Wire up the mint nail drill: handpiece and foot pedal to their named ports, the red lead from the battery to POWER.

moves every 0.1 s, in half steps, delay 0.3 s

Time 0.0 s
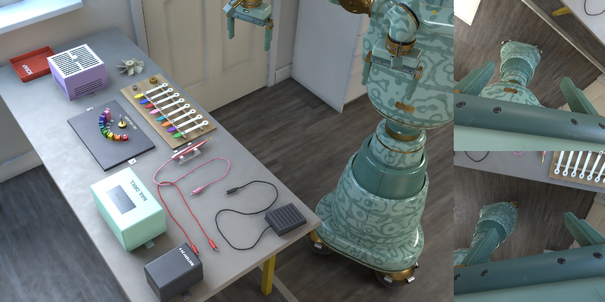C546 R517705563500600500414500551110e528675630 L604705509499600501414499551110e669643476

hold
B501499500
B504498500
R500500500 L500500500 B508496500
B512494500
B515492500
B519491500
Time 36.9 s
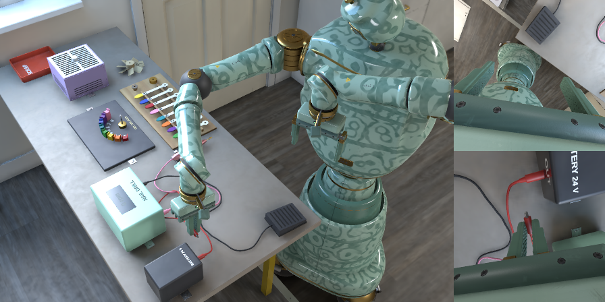C546 R478781450498599486417491446011e477715530 L557732480499600501414499552110e620661446

R482498585502570494500
R471498575500570494500
R449498556499570496500
R430498537499570496500
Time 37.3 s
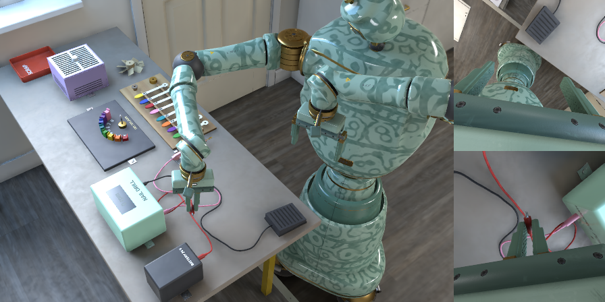C546 R476779469495599488401494492011e471712546 L557732480499600501414499552110e620661446

R421502526499568497500
R425508521499566497500e499494502
R445520515498556499500
R467530506498544499500
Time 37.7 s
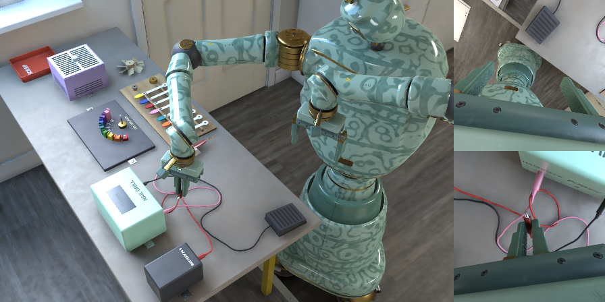C546 R466779481493599491409498542011e470710557 L557732480499600501414499552110e620661446

R487532502498530499500
R496524501497518501500
R500512500499508502500
hold
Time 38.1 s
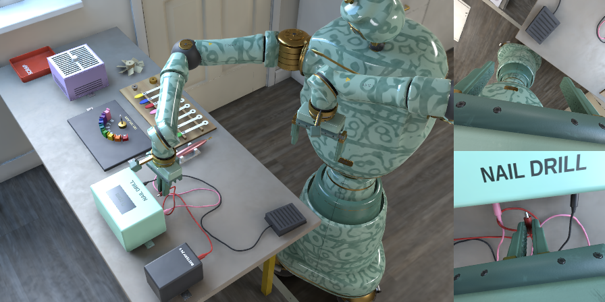C546 R454783483492599494434500575011e470711557 L557732480499600501414499552110e620661446

hold
hold
hold
hold
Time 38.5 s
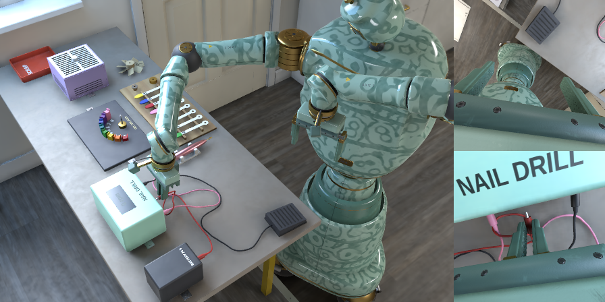C546 R453787484491599494441500581011e470712556 L557732480499600501414499552110e620661446

hold
R500496500
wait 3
R493502502
R486502504
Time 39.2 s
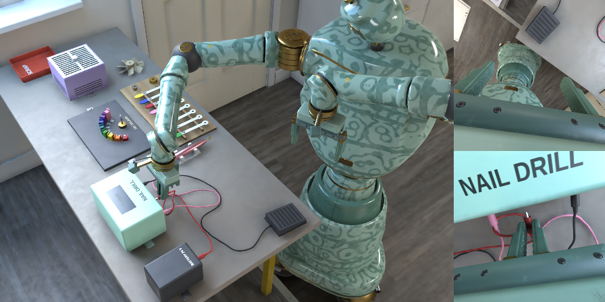C546 R453786483491599494441500581011e470712556 L557732480500600501414499552110e620661446

R482502503
R483502501501500498500
R486502498
R491500495
R491498495
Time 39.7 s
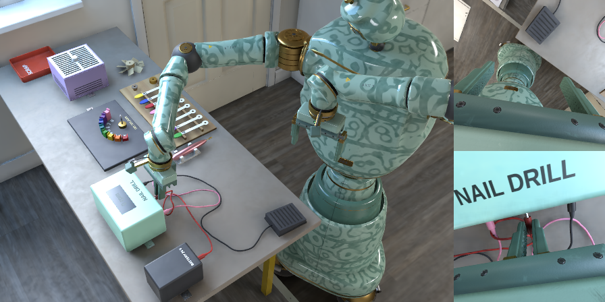C546 R450787484491599494441500581011e470712556 L557732480500600501414499552110e620661446

R491498495
R494498494
R492498493499500502500
hold
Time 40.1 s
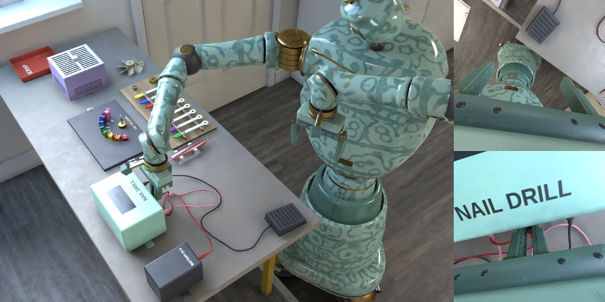C546 R448787483492600494441500581011e470713554 L557732480499600501414499552110e620661446

hold
hold
R491498495
R486498491497500503500
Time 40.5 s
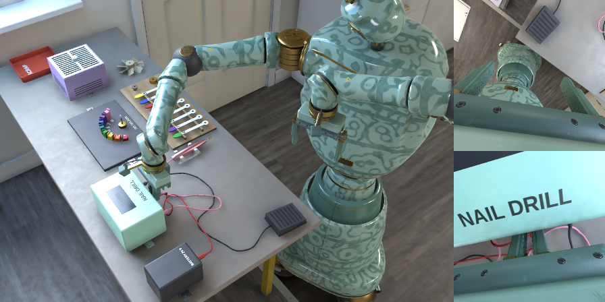C546 R447787482492600495441500581010e471713552 L558732480499600501414499552110e620661446

R483498488
R481498488496502505500
R481500488
R483500488
hold
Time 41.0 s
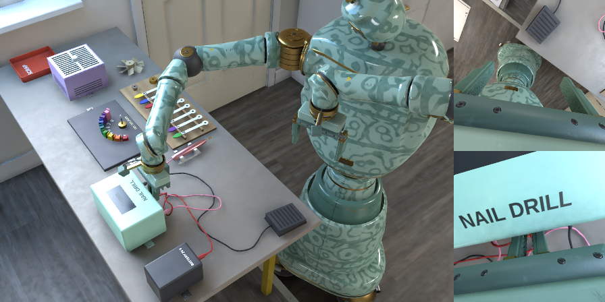C546 R447787482493600495441500580010e471713551 L558732480499600501414499552110e620661446

hold
R485502489496500507500
R483502488494500506500
R483502488494500506500
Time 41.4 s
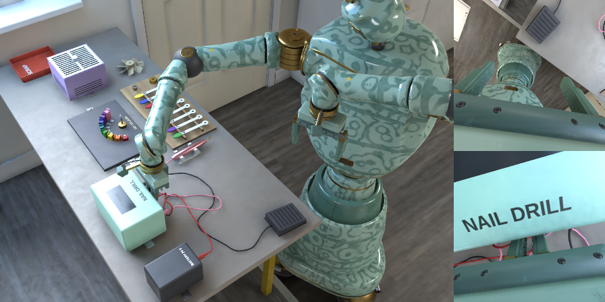C546 R446787481493600495441500581010e471713551 L558732480499600501414499552110e620661446

hold
hold
R483502488
hold
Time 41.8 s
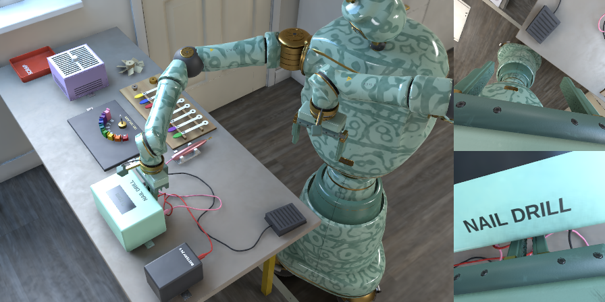C546 R445787481491599494441500581010e471713551 L558732480499600501414499552110e620661446

R483502488
R483502488
hold
hold
R491502495497500503500
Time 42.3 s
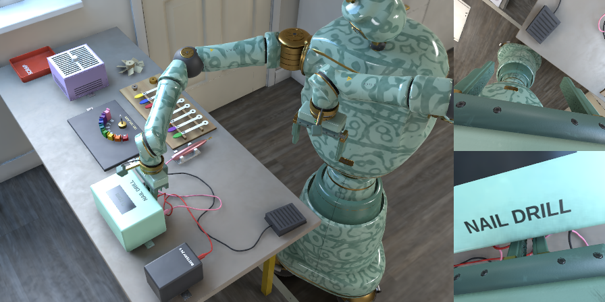C546 R445787481491599494441500581010e471713551 L558732480499600501414499552110e620661446

R498502499500500500500
R502502501
R504502501500500500500
hold
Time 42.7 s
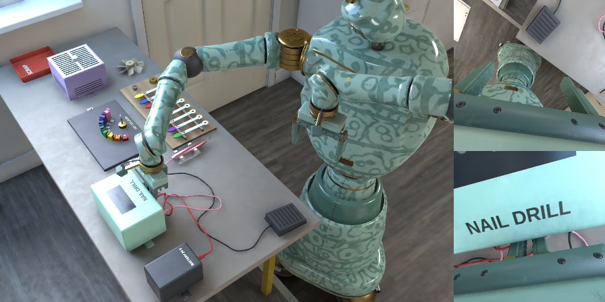C546 R445787481491599493441500580010e471713551 L558732480499600501414499552110e620661446

hold
R498502499
R495502496499500502500
R488502492
R481504488497500503500
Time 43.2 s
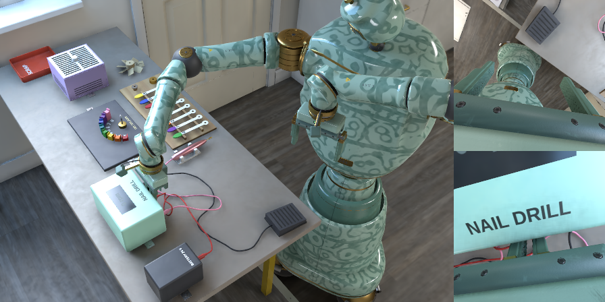C546 R445787481492599494441500581010e471713551 L557732480499600501414499552110e620661446

R481504488
R481504488496502507500
hold
hold
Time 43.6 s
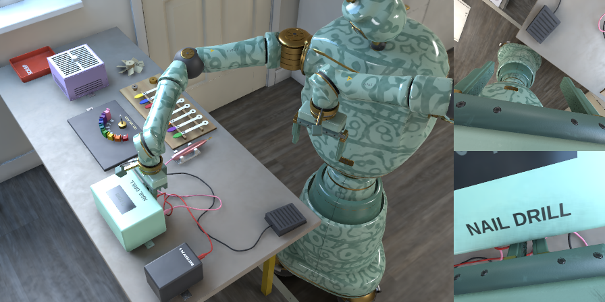C546 R445787481493600494440500580010e471713550 L558732481499600501414499552110e620661446

R489504495497502503500
R496502499
R500502500497500501500
R500502500500500500510
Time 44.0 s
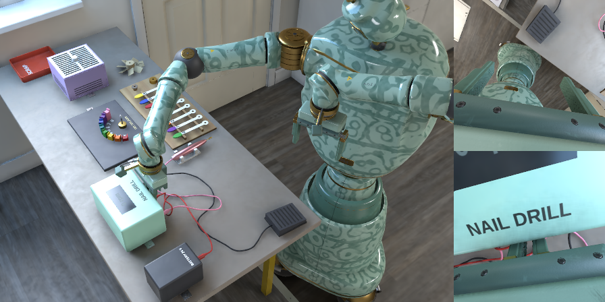C546 R445787481492600494441500580010e471714550 L558732481499600501414499552110e620661446

R500502500500500500508
hold
hold
R502502501
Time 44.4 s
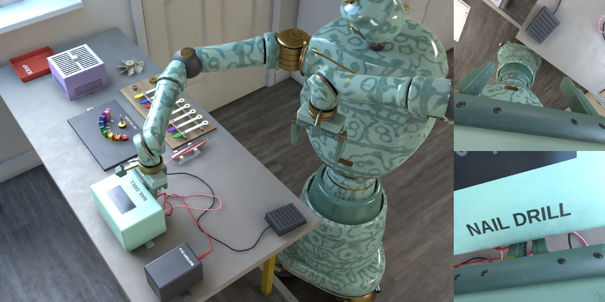C546 R445787481492600495441500581020e471713551 L557732480499600501414499552110e620661446

R508500507
R515500511
R520498517
R524498518
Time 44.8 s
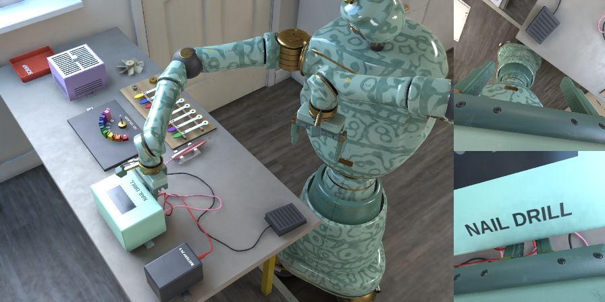C546 R445787481492600494441500581018e471713551 L557732480500600501414499552110e620661446

R522500515
R517500512
hold
R503498503
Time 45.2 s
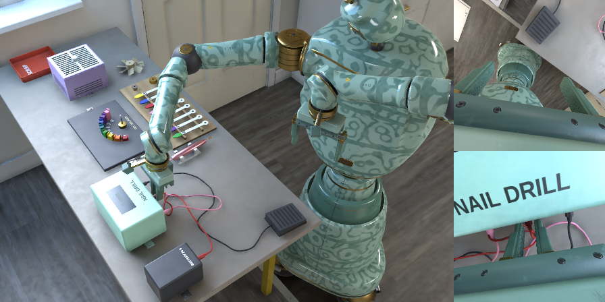C546 R449787484492599494441500581018e470713555 L557732480500600501414499552110e620661446

hold
R500498500500500500482
R500498500
hold
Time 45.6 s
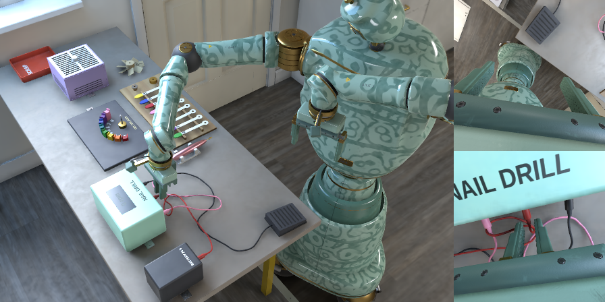C546 R451787485492600494441500581018e470713557 L557732480500600501414499552110e620661446

hold
hold
hold
R498502499
R495502496499500502500
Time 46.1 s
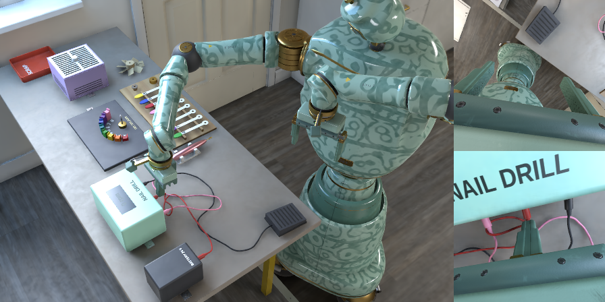C546 R451787485492600494441500581000e470713557 L557732480499600501414499552110e620661446

R493502496
R491502495497500501500
hold
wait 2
R491502495
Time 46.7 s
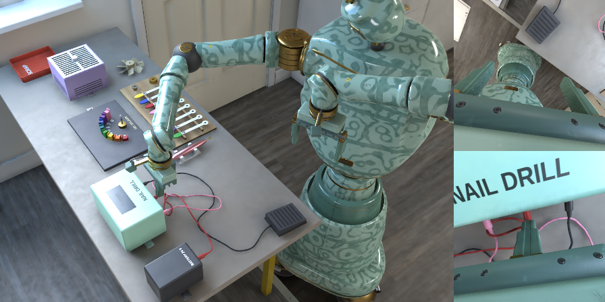C546 R451787485492599494441500581000e470713557 L558732480499600501414499552110e620661446

R488502492499500504500
hold
hold
hold
R493502496
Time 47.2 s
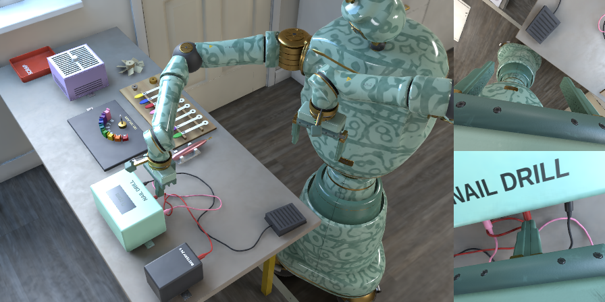C546 R451787485492599494441500581000e470713556 L558732480499600501414499552110e620661446

R498502499499500502500
R499502502500500500500
R501502503
hold
hold
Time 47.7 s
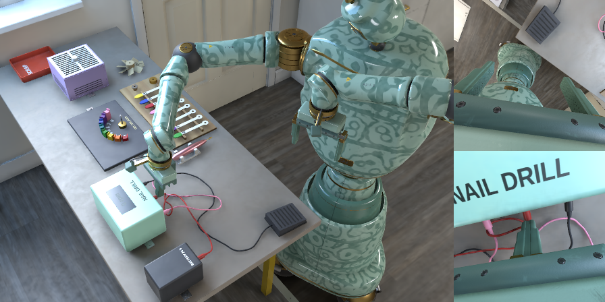C546 R451787485491599494441500580000e470713557 L558732480499600501414499552110e620661446

R502502501500500500526
hold
hold
hold
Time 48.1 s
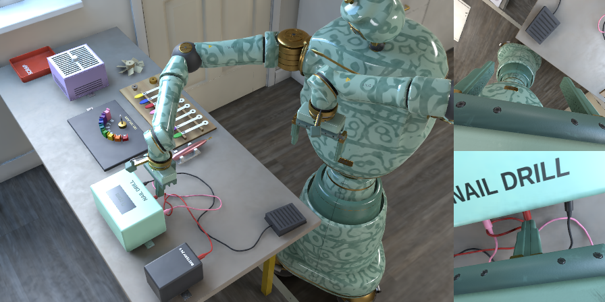C546 R451787485491599494441500580000e470713557 L557732480499600501414499552110e620661446

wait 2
R506488506500500500504
R511474512e498482512
R518456522
R527442535500500500509
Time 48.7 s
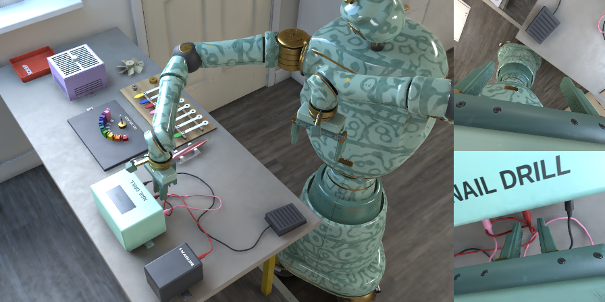C546 R451787485492599494441500581026e470713557 L557732480499600501414499552110e620661446

R528432553
R525428562501502498529
R523428568
R522430570501500498521
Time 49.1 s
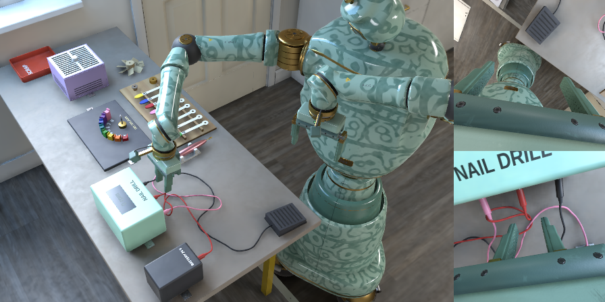C546 R454779490491599494441500581039e470709564 L557732480500600501414499552110e620661446

R522432570
R519434567
R515448553
R510466536
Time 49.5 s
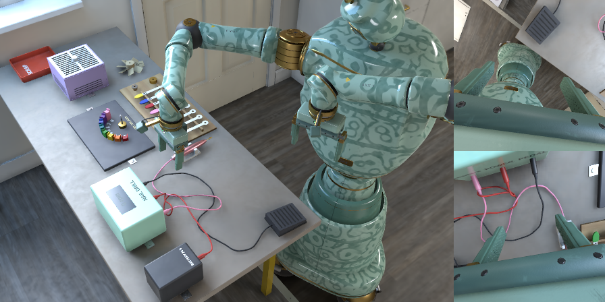C546 R459763504491599493441500581089e472706579 L557732480500600501414499552110e620661446

R505484518
hold
hold
hold
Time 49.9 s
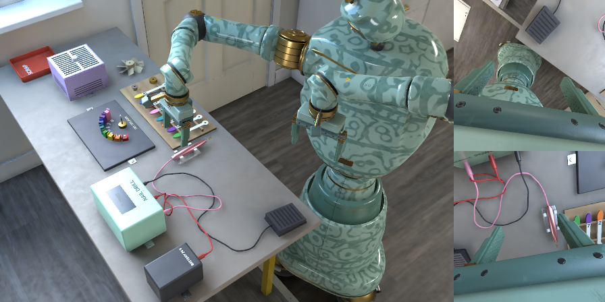C546 R462753515491599494441500581089e475706590 L557732480499600501414499552110e620661446

R495508490500500500479
R487518473500500500460
R477530451499500502475
R470542434499500502478
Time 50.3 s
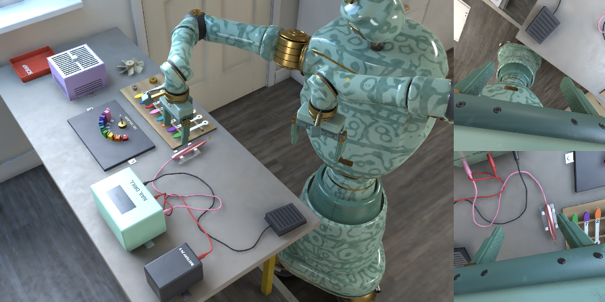C546 R462752515492599494441500581086e475706590 L557732480499600501414499552110e620661446

R467548425
R465550424497500501500e486500424
R467552429497500503500e491500428
R470552434
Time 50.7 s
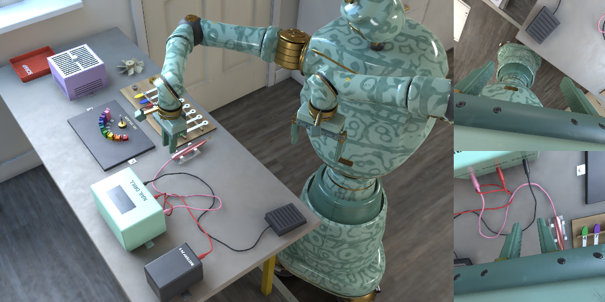C546 R457760504492599494441500581027e472705581 L557732480499600501414499552110e620661446

R475552444
R478550456
R485540468
R489526480
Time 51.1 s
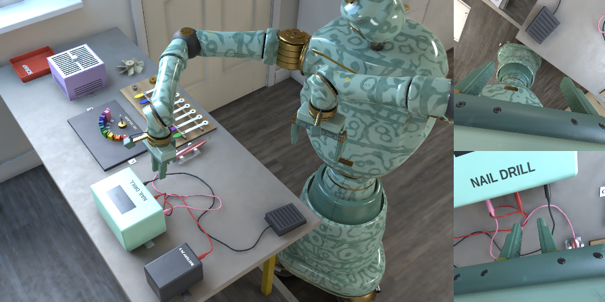C546 R450771489491599494441500581027e470706565 L557732480499600501414499552110e620661446

R497512491
R501502498499498502500
R500498500
hold
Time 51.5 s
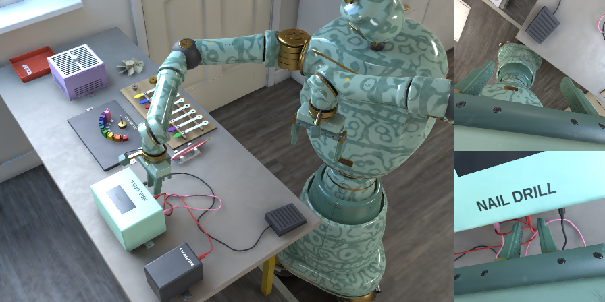C546 R447779483491599493441500581027e470709556 L557732480499600501414499552110e620661446

R500500500500500500495
R501510498
R499522497
R497532497
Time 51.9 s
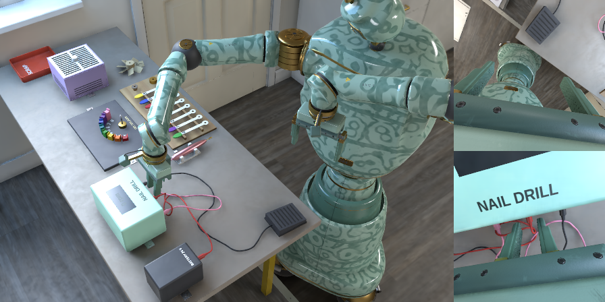C546 R447779483490599493440500580027e470709556 L557732480499600501414499552110e620661446

R497534497
R497526497
R498518499
R500508500
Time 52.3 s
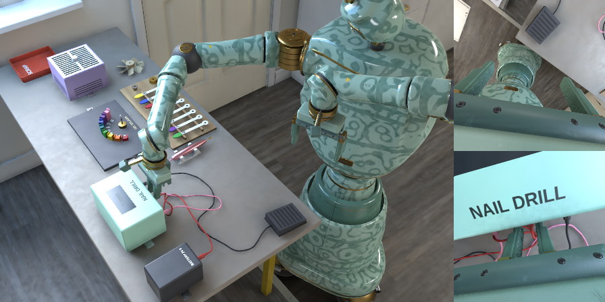C546 R447785482490599493441500580022e470711554 L557732480499600501414499552110e620661446

hold
hold
R500498500500500500479
hold
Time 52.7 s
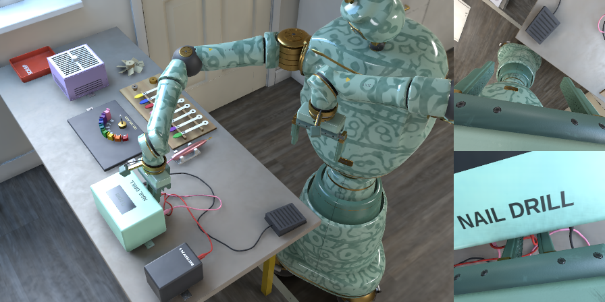C546 R446788482490599493441500580022e470713553 L557732480499600501414499552110e620661446

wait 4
R497500497497500501500
R490500493497500503500
R485500489
R481500486496500505500
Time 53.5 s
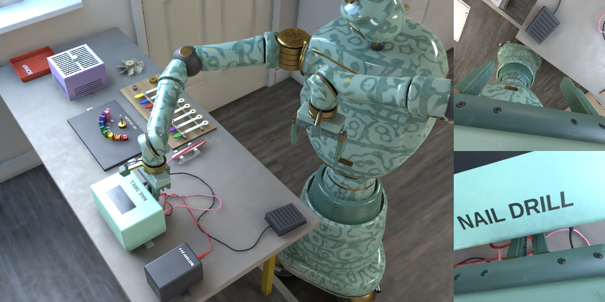C546 R446788482490599493441500581011e470713553 L557732480500600501414499552110e620661446

hold
R481500488
hold
hold
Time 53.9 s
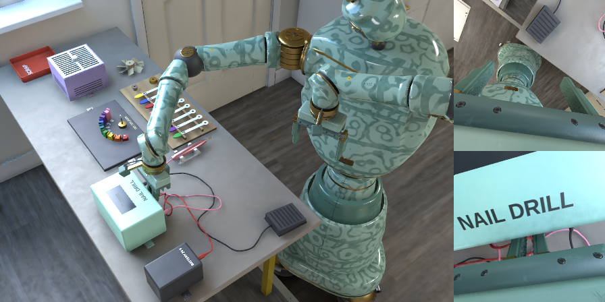C546 R446788482491599493441500580011e471714552 L558732481499600501414499552110e620661446

R490500493496500505500
R497500497497500503500
R500500500497500501500
R502500501498500499500
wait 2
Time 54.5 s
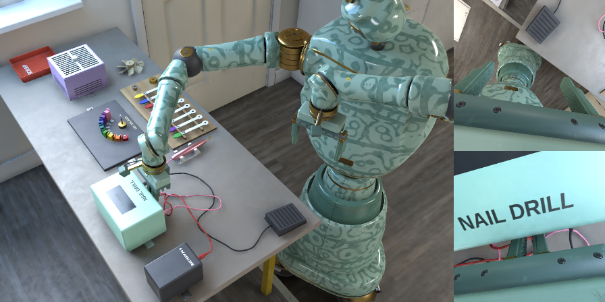C546 R446788482490599493441500580011e470713552 L558732480499600501414499552110e620661446

R502500501500500500516
hold
R502498501
R502498501
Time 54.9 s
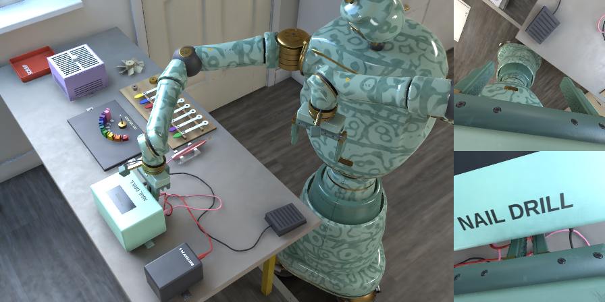C546 R446788482491599493441500580011e470713553 L557732480500600501414499552110e620661446

hold
hold
R505488506500500500503
R511476512
R520456523
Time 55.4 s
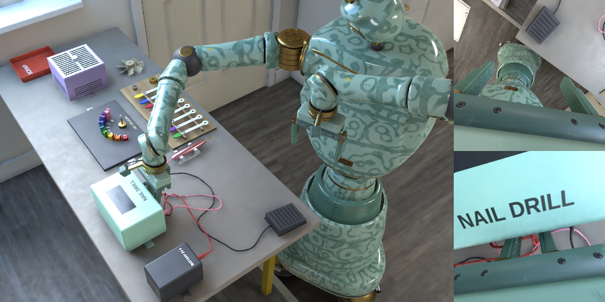C546 R447788482491599493441500580027e470713553 L557732480499600501414499552110e620661446

R524442537500500500510
R526432552
R527428563500502500529
R525428568
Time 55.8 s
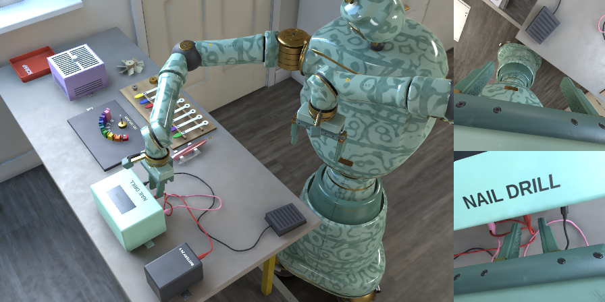C546 R449781485490599493440500580039e470711557 L557732480500600501414499552110e620661446

R522428570501500498520
R521430569
R519436567
R515450553
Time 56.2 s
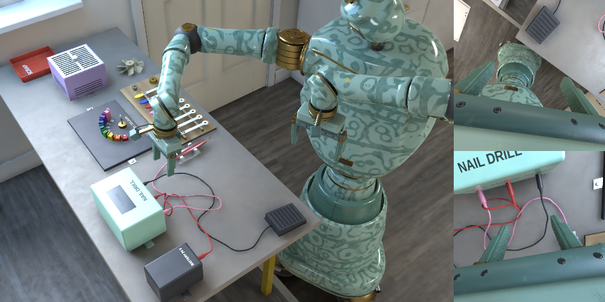C546 R454766498490599492441500581083e471707572 L557732480500600501414499552110e620661446

R510466536
R505482518
hold
hold
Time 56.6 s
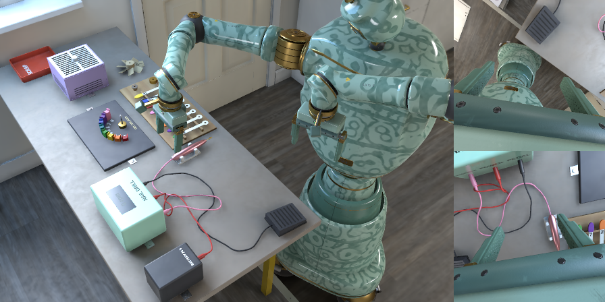C546 R458754511490599492441500580088e474706586 L557732480499600501414499552110e620661446

hold
hold
hold
hold
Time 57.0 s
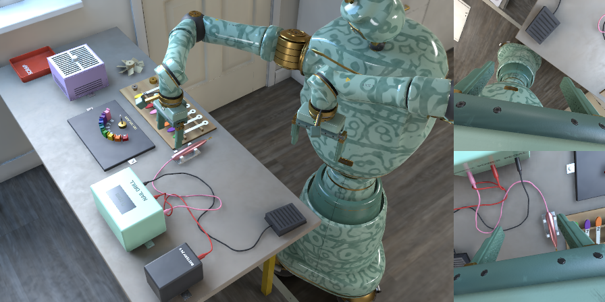C546 R458753512490599493441500581088e474706588 L557732480500600501414499552110e620661446

hold
hold
hold
hold
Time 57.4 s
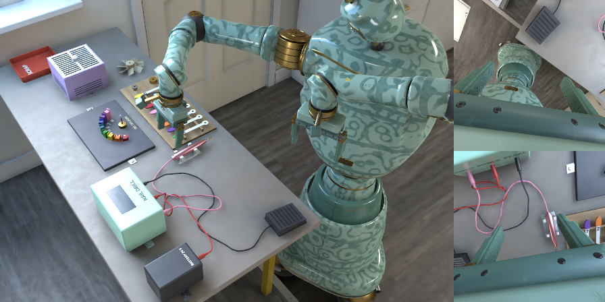C546 R458753512490599493441500581088e474706588 L557732480499600501414499552110e620661446

hold
hold
hold
hold
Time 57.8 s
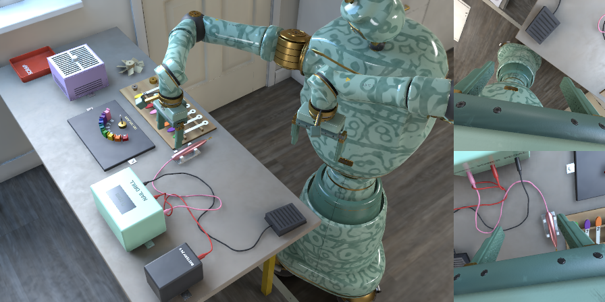C546 R458753512490599493441500581088e474706588 L557732480499600501414499552110e620661446

done
